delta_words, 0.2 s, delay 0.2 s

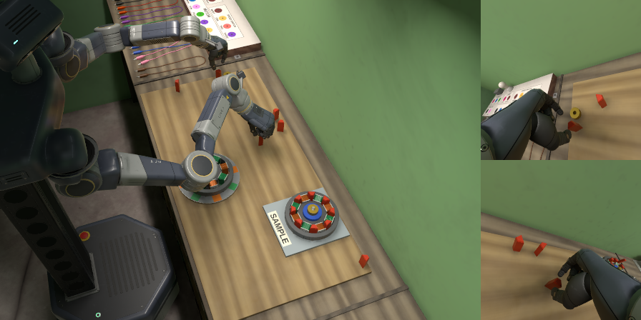R 75 1146 1010, 0 100 0, 98 0 -18, 12, tips 15 27 124, 15 66 125, 7 43 74, -10 40 66, -21 39 59. L -76 1117 1332, 0 100 -1, -63 0 -78, 19, tips 15 -23 125, 15 -71 126, 6 -43 74, -10 -40 66, -21 -39 60. Base. Camera 2011, 0 79 62, 100 0 0

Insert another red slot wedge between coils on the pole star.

R down 3 near 1 tipaway 0 close 1t500500500i500500500m499500499r500500500l500500500 L right 0 close 1t500501500i500500500m500500500r500499500l501500499 B500500500
